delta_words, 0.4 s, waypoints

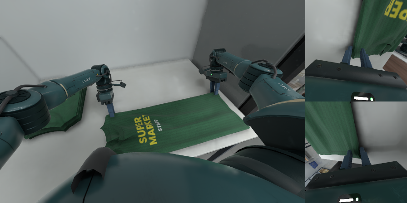R 374 475 506, 11 91 -41, -23 42 88, 25. L -208 475 346, 11 90 -43, 23 -44 -87, 25. Base. Head -22 48. Camera 1302, 0 74 67, 100 0 0

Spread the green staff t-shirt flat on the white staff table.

R left 2 up 27 away 9 tipaway 0 L left 3 up 28 away 10 B500500500
